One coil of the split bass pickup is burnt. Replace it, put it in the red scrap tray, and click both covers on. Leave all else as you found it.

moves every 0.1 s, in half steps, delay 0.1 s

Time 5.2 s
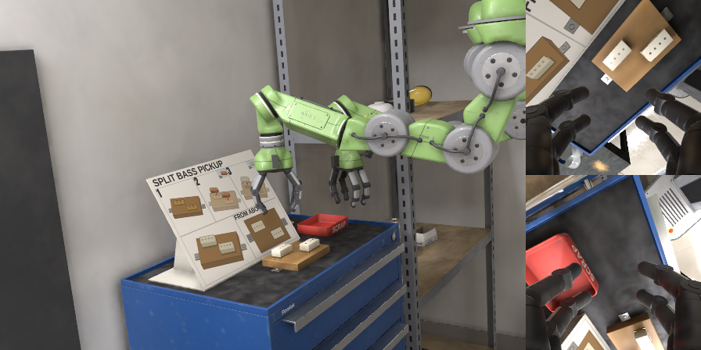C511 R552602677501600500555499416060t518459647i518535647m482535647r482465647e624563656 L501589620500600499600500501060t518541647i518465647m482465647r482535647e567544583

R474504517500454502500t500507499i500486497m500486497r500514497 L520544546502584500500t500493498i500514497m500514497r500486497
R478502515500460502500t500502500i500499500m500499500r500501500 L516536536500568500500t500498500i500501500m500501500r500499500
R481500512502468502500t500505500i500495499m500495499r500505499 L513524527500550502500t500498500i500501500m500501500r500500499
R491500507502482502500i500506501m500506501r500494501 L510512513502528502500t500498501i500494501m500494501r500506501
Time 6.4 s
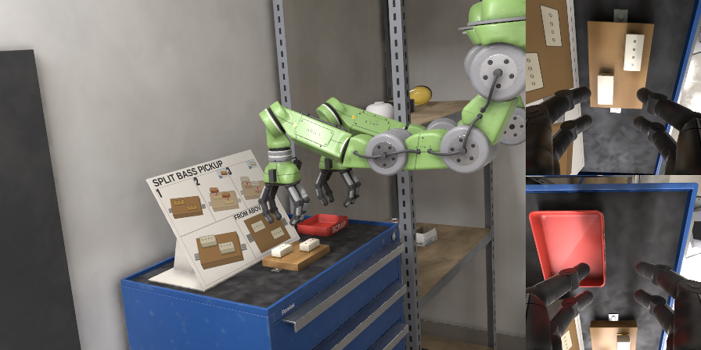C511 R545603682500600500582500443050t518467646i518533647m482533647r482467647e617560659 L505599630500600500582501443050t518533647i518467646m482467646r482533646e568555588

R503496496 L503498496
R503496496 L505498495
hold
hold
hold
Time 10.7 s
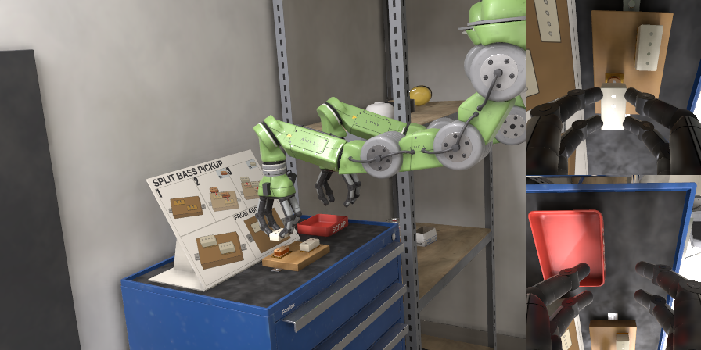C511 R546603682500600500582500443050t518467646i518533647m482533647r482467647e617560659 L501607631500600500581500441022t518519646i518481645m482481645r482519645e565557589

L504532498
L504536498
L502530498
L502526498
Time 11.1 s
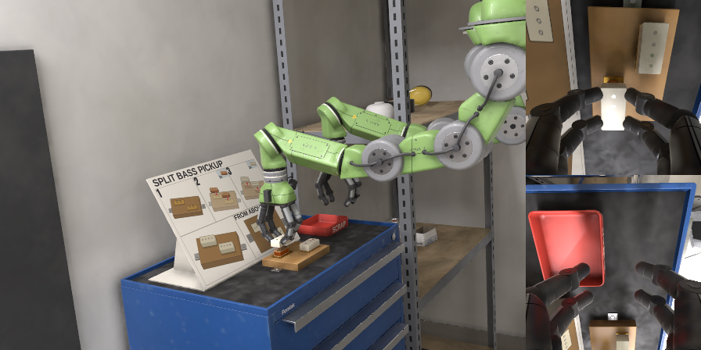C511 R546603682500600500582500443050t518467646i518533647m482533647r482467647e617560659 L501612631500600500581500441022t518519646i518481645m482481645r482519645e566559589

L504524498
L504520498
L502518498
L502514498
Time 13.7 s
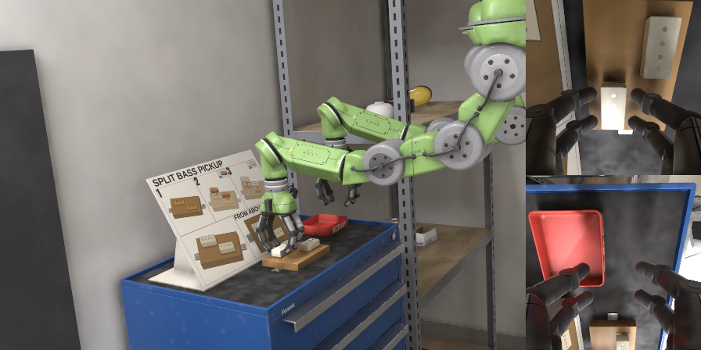C511 R546603682500600500582500443050t518467646i518533647m482533647r482467647e617560659 L501618631500600500581500441036t518526646i518474646m482474646r482526646e566560589

L519462504
L537476510r500501500
L556488517t500501500
L567496520
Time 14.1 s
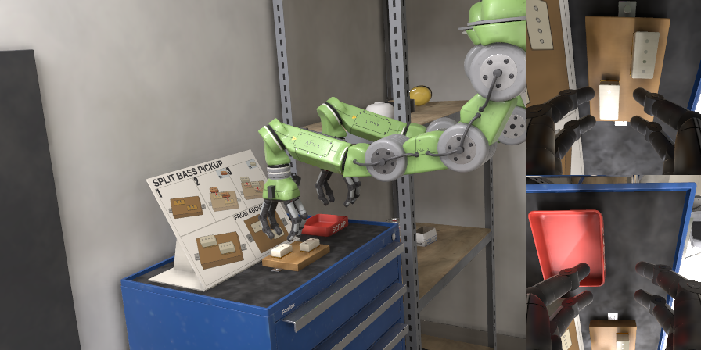C511 R546603682500600500582500443050t518467646i518533647m482533647r482467647e617560659 L505609632500600500581500441042t518529646i518471646m482472646r482529646e568559589

L567500522
L553510518
L535520510
L517530504
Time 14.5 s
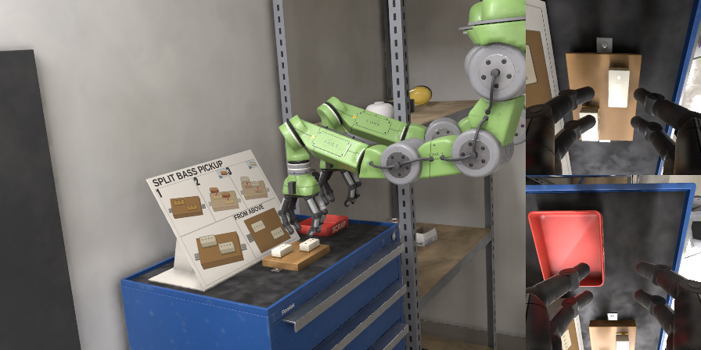C511 R546603682500600500582500443050t518467646i518533647m482533647r482467647e617560659 L518609637500600500581500441042t518530646i518471646m482472646r482529646e577562589

L506536499t500498500i500502500m500502500r500498500
L502532498t500497499i500504499m500504499r500495499
L502524498t500491498i500514497m500513497r500486497
L502512498t500499500i500501500m500501500r500498500
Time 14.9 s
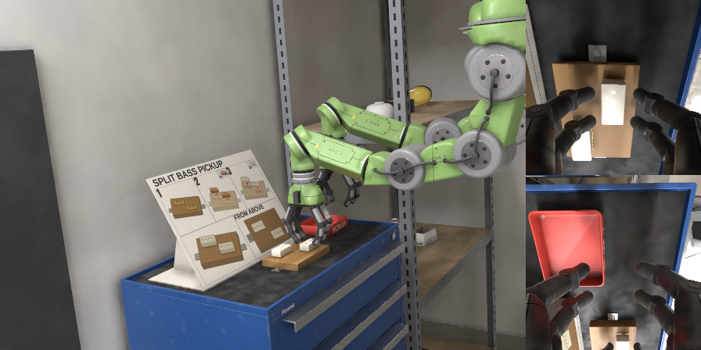C511 R546603682500600500582500443050t518467646i518533647m482533647r482467647e617560659 L519616637500600500581500441040t518528646i518473646m482473646r482528646e578565588

Lt500494499i500509498m500509498r500491498
Lt500503502i500494502m500494502r500506502
Lt500500501i500500501m500499501r500500501
Lt500496501i500497501m500496501r500503501
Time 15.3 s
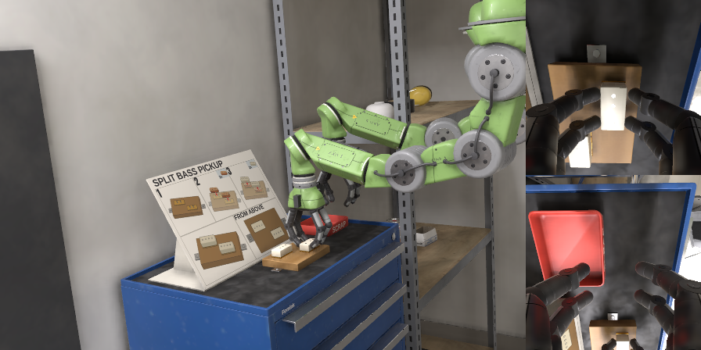C511 R546603682500600500582500443050t518467646i518533647m482533647r482467647e617560659 L519618637500600500581500441029t518523645i518479645m482479645r482521645e578566588

Lt500498500i500501500m500500501r500499500
Lt500492498i500512497m500512497r500488497
Lt500483493i500527489m500528490r500472489
Lt500473487i500539479m500539479r500461479
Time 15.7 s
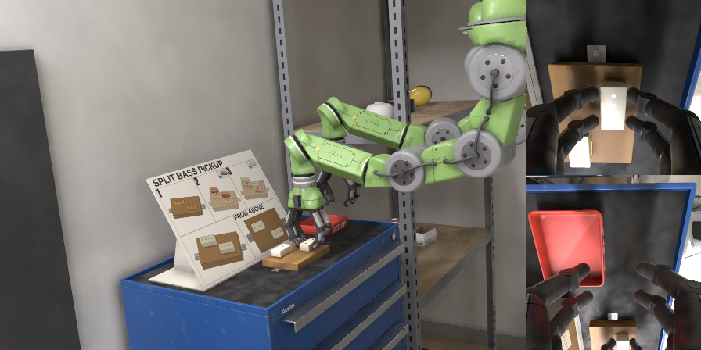C511 R546603682500600500582500443050t518467646i518533647m482533647r482467647e617560659 L519618637500600500581500441027t518521646i518478646m482477646r482522646e578566588

Lt500473486i500539477m500539478r500461477
Li500538479m500538479r500461478
hold
Lt500474487r500462478
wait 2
L502486498
L502470498
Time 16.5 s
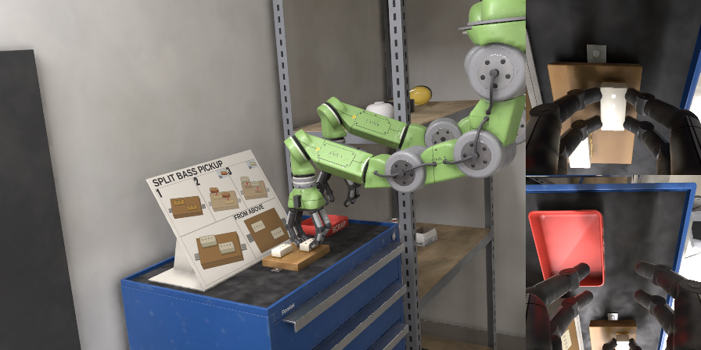C511 R546603682500600500582500443050t518467646i518533647m482533647r482467647e617560659 L519618637500600500581500441022t519519645i518481645m482481645r482519645e579566588

L502454496
R502498496 L499448492
R492500481 L492454483
R481502462 L480466470
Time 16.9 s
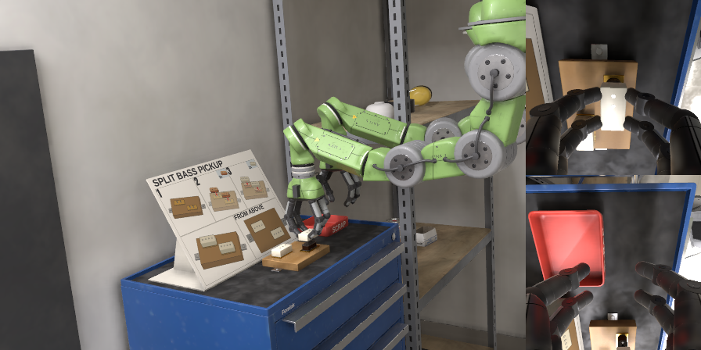C511 R546603682500600500582500443050t518467646i518533647m482533647r482467647e617560659 L519612637500600500581500441022t518519645i518481645m482481645r482519645e578562588

R466506438 L466484448
R456508419 L451494429
R449508407 L442498416
R446508404500502500500 L439498409
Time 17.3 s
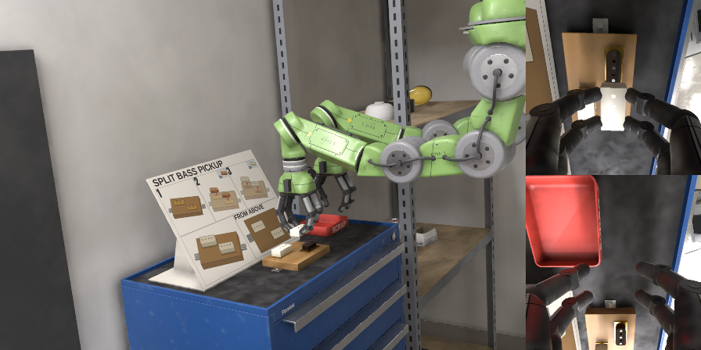C511 R540604672500600500582500443050t518467646i518533647m482533647r482467647e612561656 L514606630500600500581500441022t518519645i518481645m482481645r482519645e575560585

R448506403 L439498409
R451506407498502502500 L439498411
R456506417 L444496420
R461506428 L453498431
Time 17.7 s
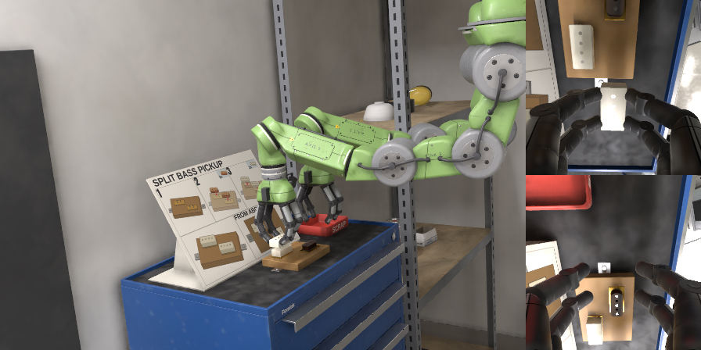C511 R528606650501600501581500442050t518467646i518533647m482533647r482467647e603562650 L499606609501600500581500441022t518519645i518481645m482481645r482519645e568559578

R471504447 L466498448
R482502464 L478496464
R494500483 L490496483
hold
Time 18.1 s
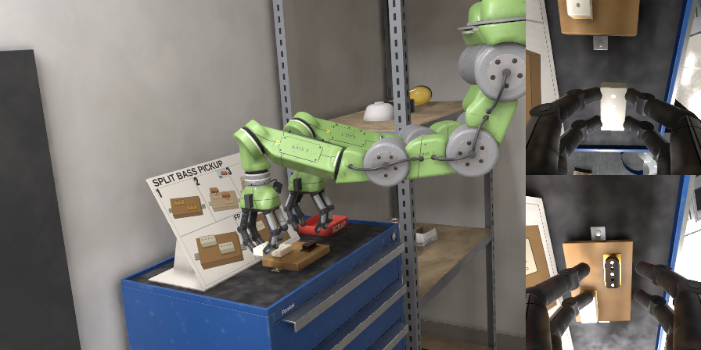C511 R521607639501600500581500441050t518467646i518533647m482533647r482467647e596561645 L491606597501600500581500441022t518519645i518481645m482481645r482519645e562557573

hold
hold
hold
hold
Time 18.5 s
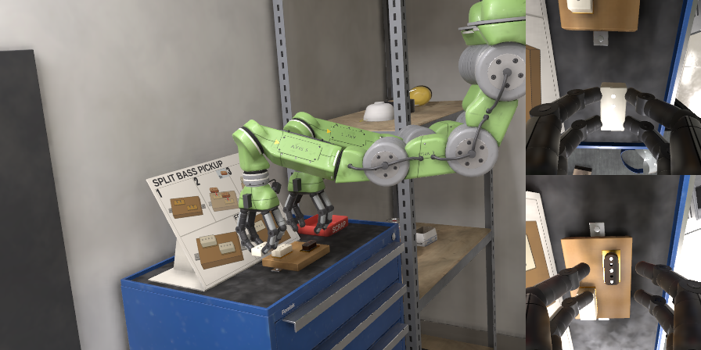C511 R520607637500600500581500441050t518467646i518533647m482533647r482467647e596561645 L490605596500600500581500441022t518519645i518481645m482481645r482519645e562557573

hold
R500498502 L504500502
hold
hold
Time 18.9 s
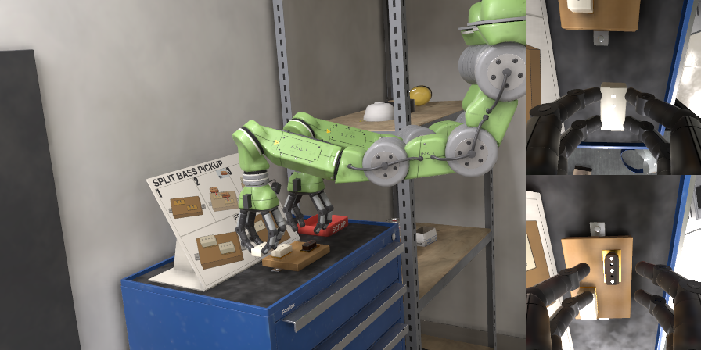C511 R520608637500600500581500441050t518467646i518533647m482533647r482467647e596561645 L490606596500600500581500441022t518519645i518481645m482481645r482519645e562557573

hold
R502518500t500505500i500495500m500495500r500505500
R500538498500502500500 L502498500
R500544498i500495500m500495500r500505500
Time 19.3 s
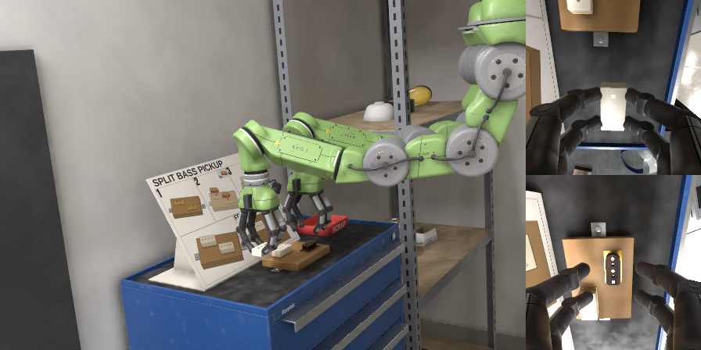C511 R520608638500600500581500441050t518467646i518533647m482533647r482467647e596562645 L490606596500600500581500441022t518519645i518481645m482481645r482519645e562557573

R500536500
R502530500t500507498i500490497m500490497r500510497
R504524500t500504500i500496500m500496500r500504500
R504512502t500505499i500493498m500493498r500507498
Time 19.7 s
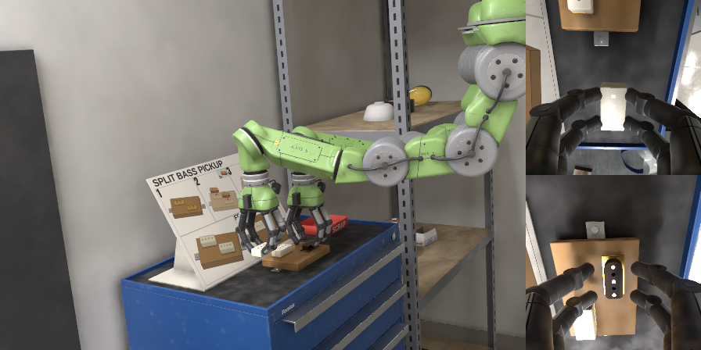C511 R519617637500600500581500441038t518473646i518526646m482526646r482474646e596566645 L490606596500600500581500441022t518519645i518481645m482481645r482519645e562557573

Rt500499501i500501501m500501501r500499501
Rt500502499i500496499m500496499r500504499
Rt500507499i500490498m500490498r500510498
Rt500503501i500497501m500497501r500503501
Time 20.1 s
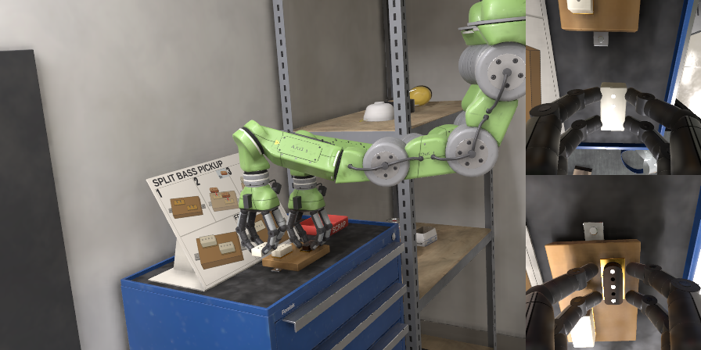C511 R520619637500600500581500441030t518476646i518522646m482522646r482478646e596567645 L490606596500600500581500441022t518519645i518481645m482481645r482519645e562557573

Rt500507502i500498502m500498502r500502502
Rt500502502i500504502m500505502r500496502
Rt500505500
Rt500505498i500492498m500492498r500508498
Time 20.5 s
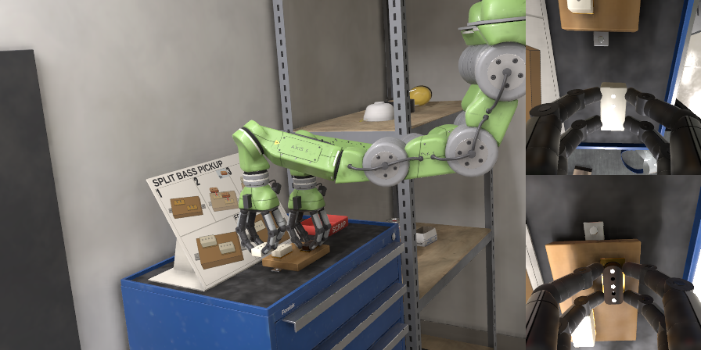C511 R520619637500600500581500441019t518483647i518518647m482518647r482482647e596567645 L490606596500600500581500441022t518519645i518481645m482481645r482519645e562557573

Rt500511495i500483494m500481494r500518494
Rt500515493i500475490m500474490r500526490
Rt500513494i500480492m500481492r500519492
Rt500510496i500484494m500485494r500515494
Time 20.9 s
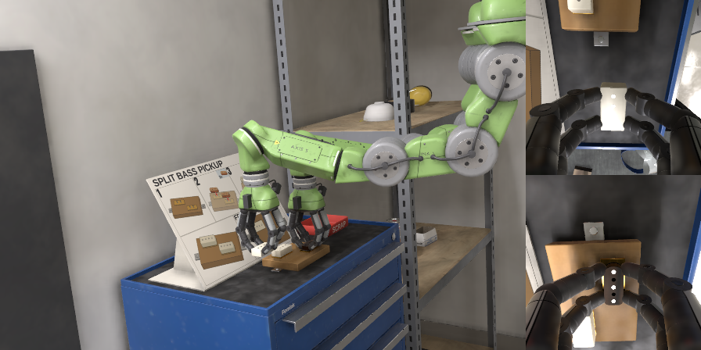C511 R520619638500600500581500441014t519486646i518515646m482516646r482484646e596567645 L490606596500600500581500441022t518519645i518481645m482481645r482519645e562557573

Ri500485494
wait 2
R502486500
R502474500
R504462503500502500500
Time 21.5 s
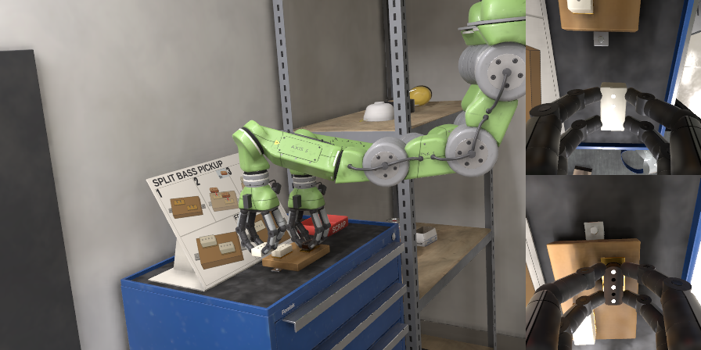C511 R520618637500600500581500441014t519486646i518515646m482516646r482484646e596567645 L490606596500600500581500441022t518519645i518481645m482481645r482519645e562557573

R505456511500506500500t500511495i500482493m500483493r500518493
R509464527500514500500t500510496i500485494m500485494r500515494
R514478547500522500500
R521490570500534500500
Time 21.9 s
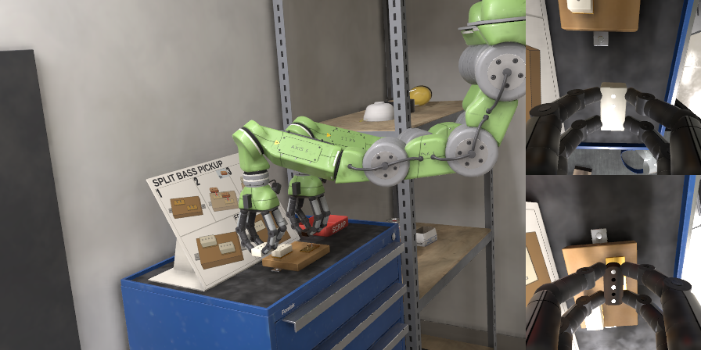C511 R521610641500600500576500435014t519486646i518515646m482516646r482484646e596564646 L490606596500600500581500441022t518519645i518481645m482481645r482519645e562557573

R525496590500542498500 Lt500475488i500539478
R528500601502546498500i500483494m500484494r500517494
R527498606502548500500t500512495i500481492m500482492r500519492
R529498605500548500500t500514494i500479491m500480491r500521491
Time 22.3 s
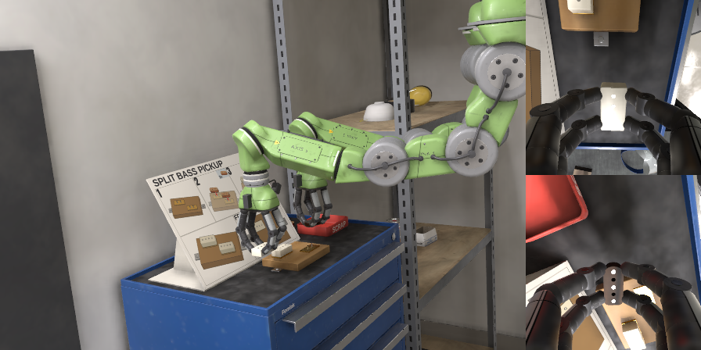C511 R524609658500600500557500418014t519486646i518515646m482516646r482484646e600565653 L490606596500600500581500441022t518519645i518481645m482481645r482519645e562557573

R529498603500548500500i500478490m500479491r500522490
R528500601502548500500t500512495i500482492m500482493r500519492
R526502598502546498500t500510496i500484494m500485494r500516494
R522506584500538498500t499509496i500485494m500486494r500515494
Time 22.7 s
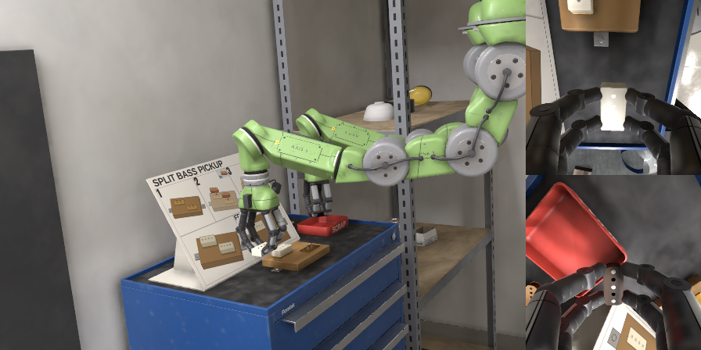C511 R531610682500600500520500402014t519486646i518515646m482515646r482484646e603567661 L490606596500600500581500441022t518519645i518481645m482481645r482519645e562557573

R518514566502528500500t499510496i500484494m500485494r500516494
R513522543502514500500t500509496i500485494m500486494r500515494
R509522521
R505512507
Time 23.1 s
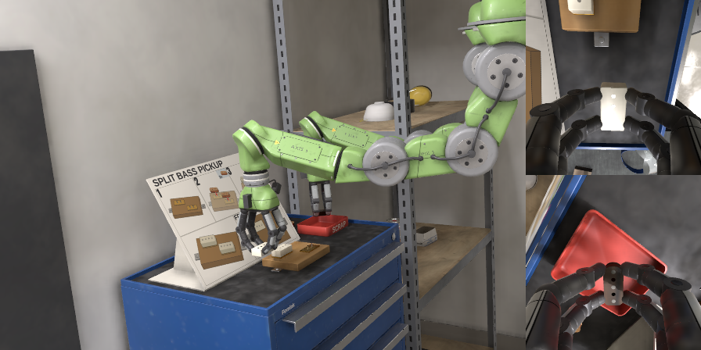C511 R533613695501600500503500400014t518485646i518515646m482516646r482484646e603568667 L490606597500600500581500441022t518519645i518481645m482481645r482519645e562557573

Rt500510496m500485494
hold
hold
hold
hold
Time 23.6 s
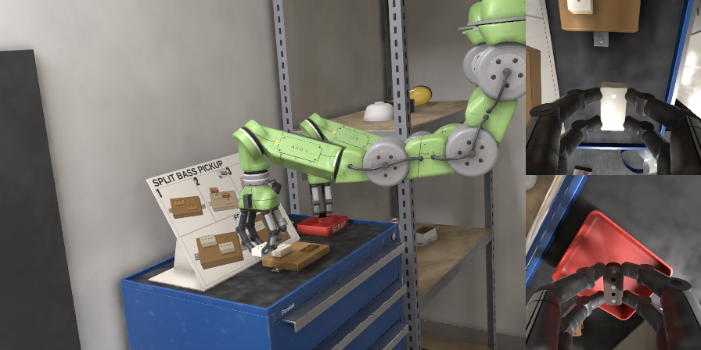C511 R534615696500600500504500400014t519485646i518515646m482516646r482484646e603569667 L490606596500600500581500441022t518519645i518481645m482481645r482519645e562557573

R502498498
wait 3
R504512500
R504526500500502502500
R504534502
